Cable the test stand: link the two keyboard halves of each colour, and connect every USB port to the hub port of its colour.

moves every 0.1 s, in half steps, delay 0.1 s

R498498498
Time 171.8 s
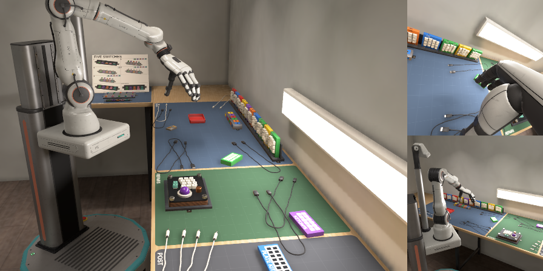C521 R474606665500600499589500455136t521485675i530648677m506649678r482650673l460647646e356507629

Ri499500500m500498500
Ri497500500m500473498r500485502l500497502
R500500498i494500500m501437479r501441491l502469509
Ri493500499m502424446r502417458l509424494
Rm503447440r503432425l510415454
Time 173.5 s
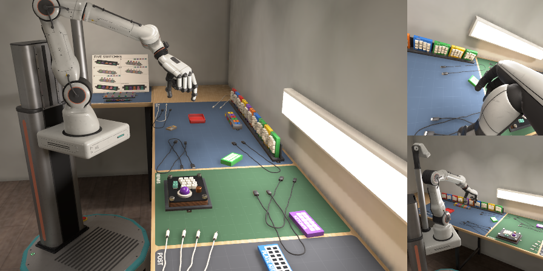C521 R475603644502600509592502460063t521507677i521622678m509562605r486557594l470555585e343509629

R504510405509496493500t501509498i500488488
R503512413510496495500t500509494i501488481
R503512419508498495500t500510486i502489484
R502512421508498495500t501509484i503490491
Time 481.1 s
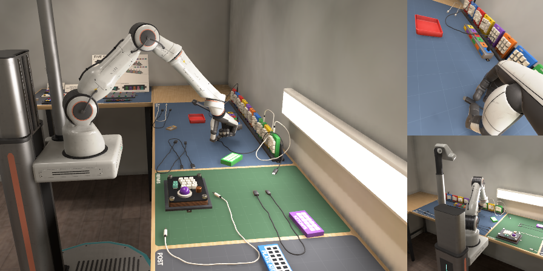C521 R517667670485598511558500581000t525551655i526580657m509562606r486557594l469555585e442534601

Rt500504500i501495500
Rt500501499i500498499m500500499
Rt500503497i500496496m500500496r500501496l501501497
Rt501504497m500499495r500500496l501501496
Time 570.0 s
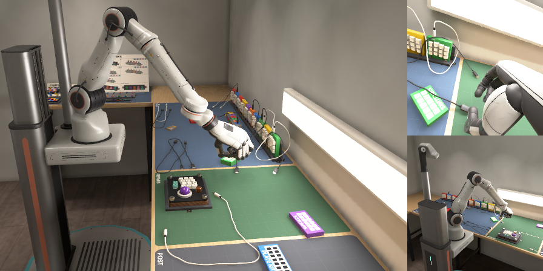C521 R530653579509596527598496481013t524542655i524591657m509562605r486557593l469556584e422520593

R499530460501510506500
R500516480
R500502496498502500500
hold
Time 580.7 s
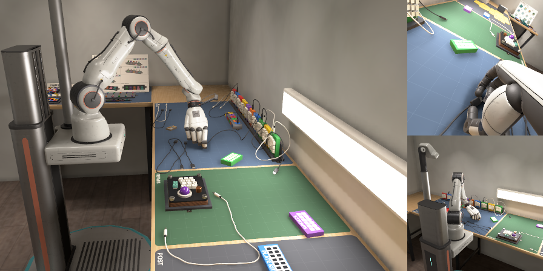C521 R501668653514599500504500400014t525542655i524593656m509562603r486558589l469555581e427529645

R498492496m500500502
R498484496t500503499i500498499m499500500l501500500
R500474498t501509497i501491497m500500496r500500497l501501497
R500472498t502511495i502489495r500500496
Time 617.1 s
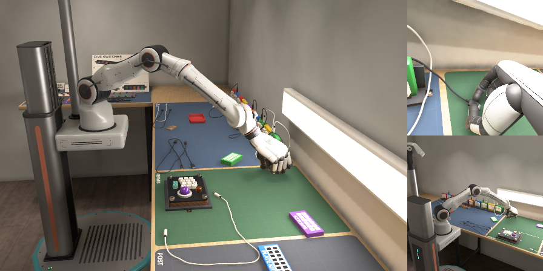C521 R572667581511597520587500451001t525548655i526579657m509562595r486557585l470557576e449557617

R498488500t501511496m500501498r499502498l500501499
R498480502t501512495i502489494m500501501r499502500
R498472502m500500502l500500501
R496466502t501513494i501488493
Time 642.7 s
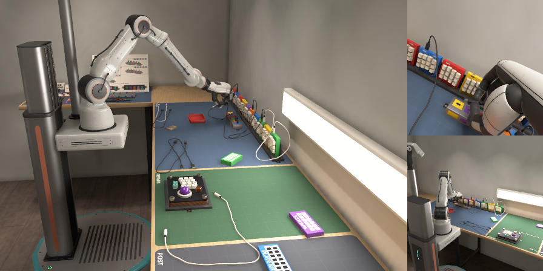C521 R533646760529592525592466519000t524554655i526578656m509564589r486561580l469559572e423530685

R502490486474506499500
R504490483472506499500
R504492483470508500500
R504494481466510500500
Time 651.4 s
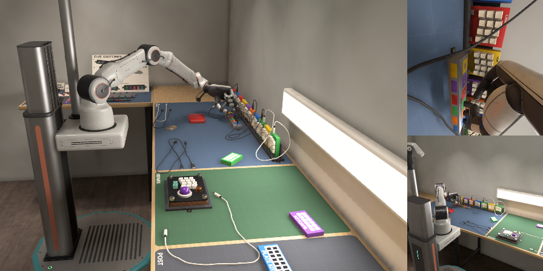C521 R538651749531553421594496535002t523549655i526584656m509562597r486558585l469556575e428566713

Rm500500503r499500503l501499505
Rm500500503l501500503
R498494498t500497500i499503501r500500503
R494476503t500495500i499506501m500501503r500500503
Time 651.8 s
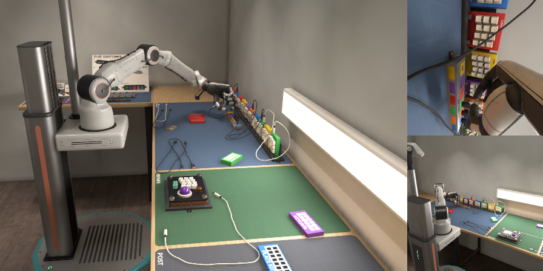C521 R537650750531553421594497534002t524549655i526584656m509561602r486558589l469555583e428567714

R491454507i499505500r500500503
R485436512r500499502
R478430515r500499502
R460436519
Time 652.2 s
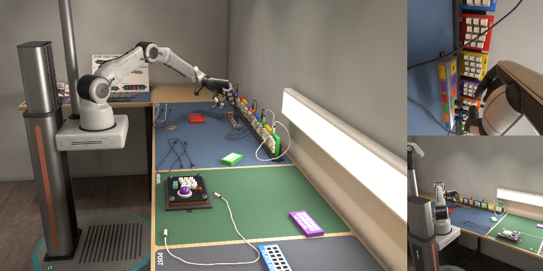C521 R535642752531553421594497534010t524544655i525590657m509562605r486558593l470556584e426562713

R442450521502502502500
R424462523513504505500
R412468525525506505500
R412478525533506506500
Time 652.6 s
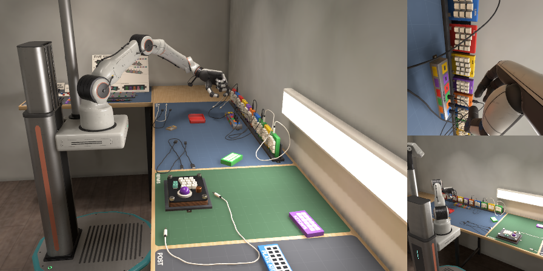C521 R523631757530557423594496534011t524544655i525590656m509562605r486557594l470556584e419552712

R414488523533506508500
R418494522535508510500
R422500520535508510500
R424504519535508510500
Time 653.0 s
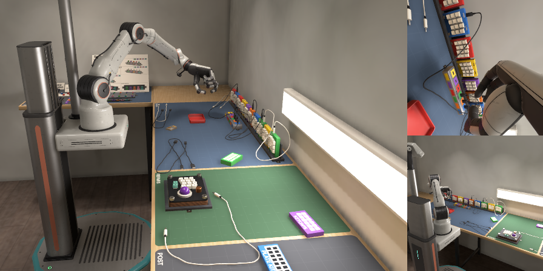C521 R505629763525575439595492529011t524544655i525590656m509562605r486557594l470556584e410538707

R428506517535508508500
R429508517535508508500
R429510515535508510500
R431512516535506510500
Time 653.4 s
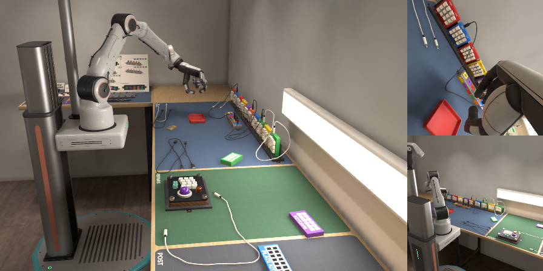C521 R489631769518590460597490522011t524544655i525590656m509562605r486557594l470556584e402528700

R433512516535506508500
R435514514535506508500
R433516514535506508500
R435518514533506508500
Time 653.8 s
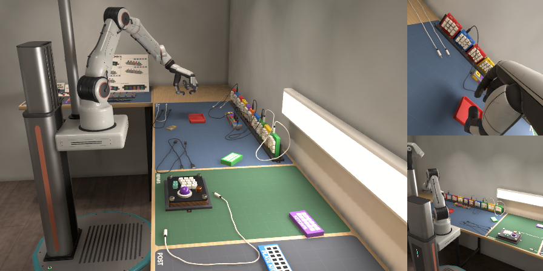C521 R474635775511598485598491515011t524544655i525590656m509562605r486557594l470556584e396521692

R435520514535506508500
R435522514535506508500
R437522514535506508500
R439524515535506508500
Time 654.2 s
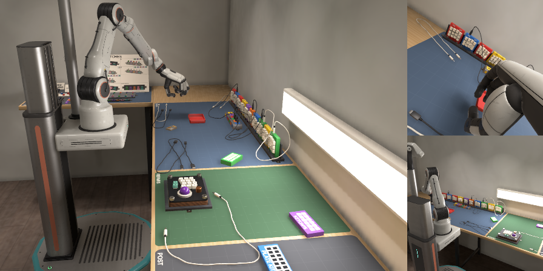C521 R459639780506599511599493509011t524544655i525590656m509562605r486557594l470556584e391517687

R439524513535506508500
R443526513533506508500
R449526510531504506500
R455528510529504507500
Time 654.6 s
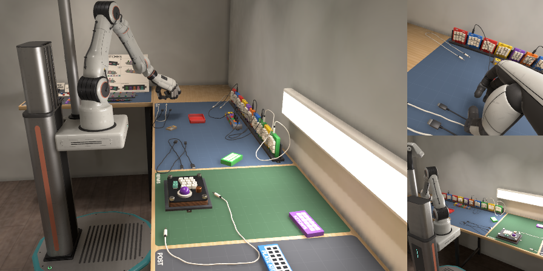C521 R446645785502593536600496503011t524544655i525590656m509562605r486557594l470556584e387516685

R459530509525504507500
R467532508517502504500
R476532505
R488520503
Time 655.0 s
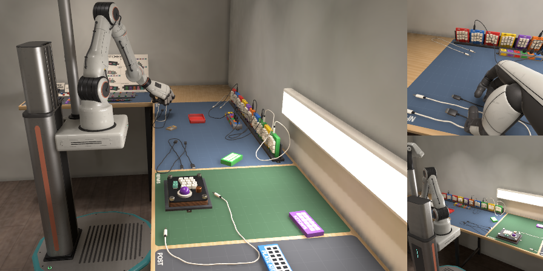C521 R436652788500586551600500501011t524544655i525590656m509562605r486557594l470556584e386517688

R496506500
hold
hold
hold
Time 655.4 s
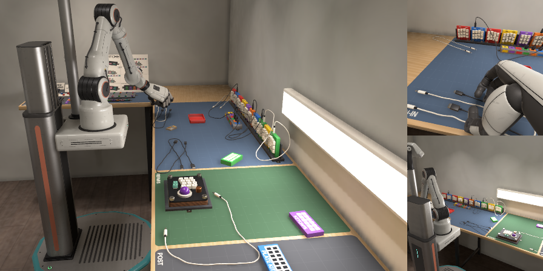C521 R435654788500586551600500501011t524544655i525590656m509562605r486557594l470556584e386518691

hold
hold
R502500498
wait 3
R497506523500500498500t500501500i500499500
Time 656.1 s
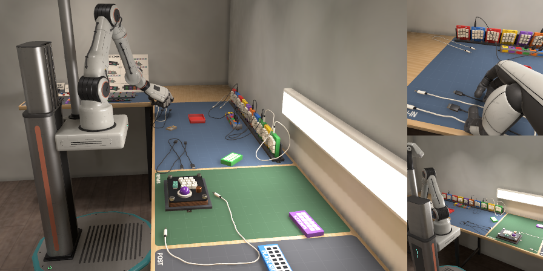C521 R435655788500586551600500501011t524544655i525590656m509562605r486557594l470556584e386518691

R495514545500500496500
R494524553500500496500
R494528547502500496500
R494532535501500494500
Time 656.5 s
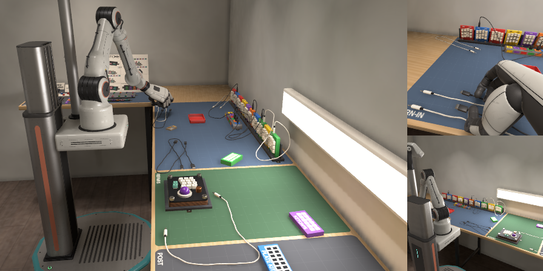C521 R434658796501586551600498501009t524545655i525589657m509562605r486557594l470556584e386523698

R498532520501500494500
R499526508
R500520502
R500514498
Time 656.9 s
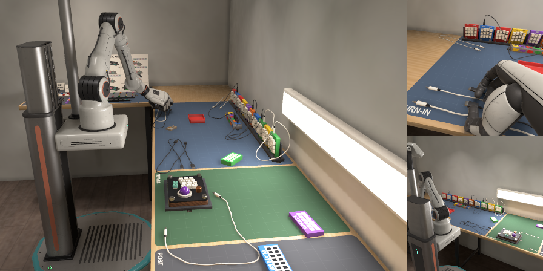C521 R434665802504586551600495501009t524545655i525589657m509562605r486557594l470556584e386529706

R500508498
R500502498
hold
hold
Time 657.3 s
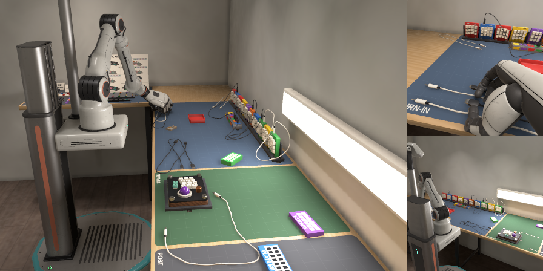C521 R434667802504586552600495501009t524545655i525589657m509562605r486557594l470556584e387530707

Rt500502500i500497500
Rt500504500i501495500
Ri501495500
Rt500503500i501495500
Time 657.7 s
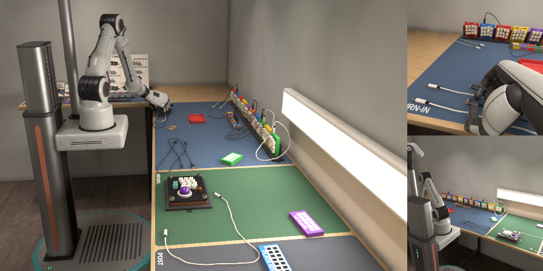C521 R434667802504586551600495501007t525546655i525587657m509562605r486557594l470556584e387530707

Rt499503500i500495500
Ri500495500
Rt499503500i500495500
Rt500500499i500498499
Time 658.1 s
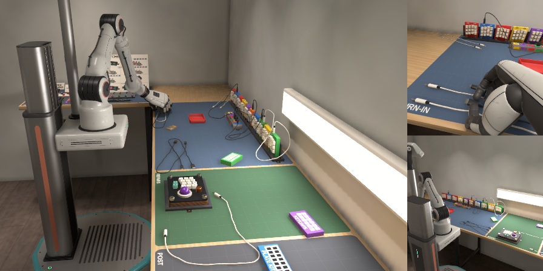C521 R434667802504586551600495501001t525549655i526581657m509562605r486557594l470556584e387530707

Rt500503498i501496497m500500497r500500497l501500498
Rt500504498m500499495r500500496l501500496
Ri501496498r500500496
Rm500500495r500500496l501501496
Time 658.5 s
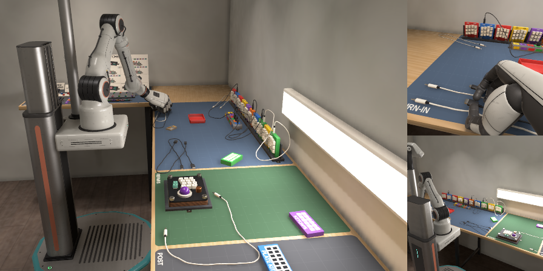C521 R434667802504586551600495501001t525549654i526580657m509562602r486557591l470556582e387530707

Rm500500495r500500496l500501497
hold
Rm500501497r500501497l500501498
hold
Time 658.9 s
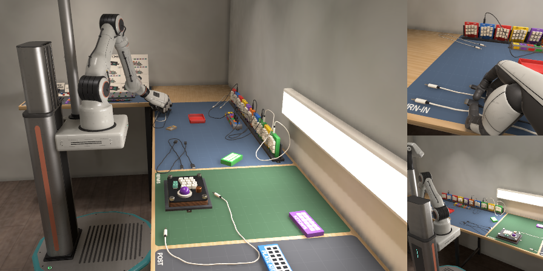C521 R434667802504586551600495501000t525549655i526580657m509561596r486557587l470557578e387530707

R500502498
R500504498m500500499r499502498l500500499
R500506498
R500508498
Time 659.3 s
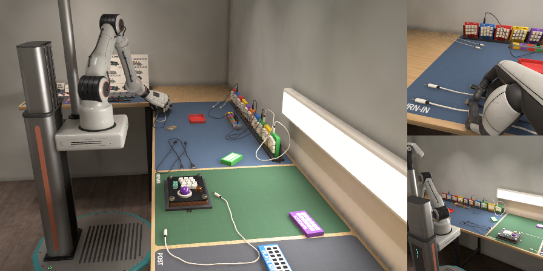C521 R434667802504586552600495501001t525549654i526581657m509562594r486559584l469558576e387530707

hold
hold
hold
hold
